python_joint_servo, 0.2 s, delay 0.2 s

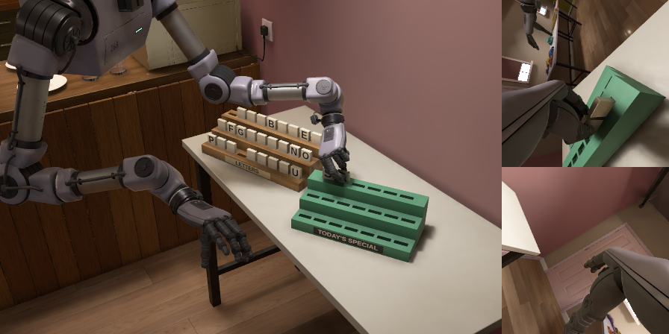R joints -22 16 126 145 50 -150, 422 -327 214, 38 -48 -79, 86 -13 49, 96, tips 15 -12 123, 26 105 124, 5 106 125, -16 106 122, -40 102 103. L joints 25 3 72 43 -82 -118, 585 188 132, 51 -6 -86, 26 96 9, 9, tips 14 -34 125, 21 -59 126, 5 -58 125, -12 -43 55, -28 -40 51. Torso joints 645. Base. Camera 755 -1142 965, -27 81 -52, 96 29 -4
right.servo_j([-0.385, 0.275, 2.198, 2.523, 0.870, -2.615])
right.gripper.move(0.096)
right.move_thumb(0.015, -0.012, 0.123)
right.move_index(0.026, 0.105, 0.124)
right.move_middle(0.005, 0.106, 0.125)
right.move_ring(-0.016, 0.106, 0.122)
right.move_little(-0.040, 0.102, 0.103)
left.servo_j([0.434, 0.055, 1.257, 0.743, -1.424, -2.067])
left.gripper.move(0.009)
left.move_thumb(0.014, -0.034, 0.125)
left.move_index(0.021, -0.059, 0.126)
left.move_middle(0.005, -0.058, 0.125)
left.move_ring(-0.012, -0.043, 0.055)
left.move_little(-0.028, -0.040, 0.051)
torso.move(0.645)
base.move(0.000, 0.000, 0.000)

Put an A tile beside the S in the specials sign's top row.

left.gripper.move(0.013)
left.move_thumb(0.014, -0.032, 0.125)
left.move_index(0.022, -0.062, 0.126)
left.move_middle(0.005, -0.061, 0.125)
